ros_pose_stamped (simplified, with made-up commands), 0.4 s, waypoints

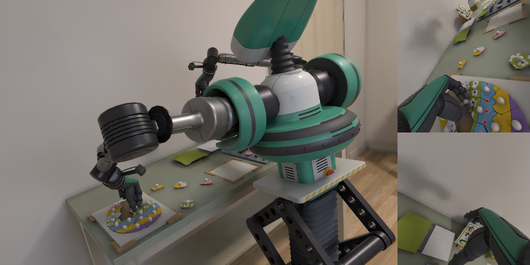R 604 -48 1122, 0 0 -100, 100 0 0, 96, tips 15 -12 123, 21 106 124, 4 106 125, -13 107 122, -28 104 102. L 328 451 881, 1 0 -100, -81 59 -1, 11, tips 15 -35 124, 24 -61 124, 6 -61 125, -10 -41 61, -22 -40 56. Base. Camera -553 618 1354, 85 -44 -28, -50 -85 -17
right_pose: {position: {x: 0.6035, y: -0.0476, z: 1.1222}, orientation: {x: -0.707, y: -0.707, z: 0.000, w: 0.000}}
right_gripper: {position: 0.0960}
right_thumb: {thumb_x: 0.0150, thumb_y: -0.0120, thumb_z: 0.1231}
right_index: {index_x: 0.0211, index_y: 0.1056, index_z: 0.1242}
right_middle: {middle_x: 0.0040, middle_y: 0.1063, middle_z: 0.1253}
right_ring: {ring_x: -0.0125, ring_y: 0.1067, ring_z: 0.1216}
right_little: {little_x: -0.0281, little_y: 0.1044, little_z: 0.1022}
left_pose: {position: {x: 0.3276, y: 0.4508, z: 0.8807}, orientation: {x: -0.452, y: 0.892, z: -0.002, w: 0.003}}
left_gripper: {position: 0.0105}
left_thumb: {thumb_x: 0.0149, thumb_y: -0.0354, thumb_z: 0.1240}
left_index: {index_x: 0.0236, index_y: -0.0607, index_z: 0.1244}
left_middle: {middle_x: 0.0062, middle_y: -0.0611, middle_z: 0.1254}
left_ring: {ring_x: -0.0097, ring_y: -0.0407, ring_z: 0.0613}
left_little: {little_x: -0.0215, little_y: -0.0401, little_z: 0.0556}
base: {forward: 0.0000, left: 0.0000, turn_left: 0.000}

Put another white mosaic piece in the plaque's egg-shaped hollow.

right_pose: {position: {x: 0.6036, y: -0.0476, z: 1.1222}, orientation: {x: -0.707, y: -0.707, z: 0.000, w: 0.000}}
left_pose: {position: {x: 0.3285, y: 0.4481, z: 0.8961}, orientation: {x: -0.435, y: 0.901, z: -0.004, w: 0.005}}
left_gripper: {position: 0.0142}
left_thumb: {thumb_x: 0.0148, thumb_y: -0.0322, thumb_z: 0.1239}
left_index: {index_x: 0.0236, index_y: -0.0602, index_z: 0.1244}
left_middle: {middle_x: 0.0062, middle_y: -0.0628, middle_z: 0.1254}
left_ring: {ring_x: -0.0098, ring_y: -0.0409, ring_z: 0.0617}
left_little: {little_x: -0.0213, little_y: -0.0401, little_z: 0.0556}
base: {forward: -0.0001, left: 0.0001, turn_left: 0.000}
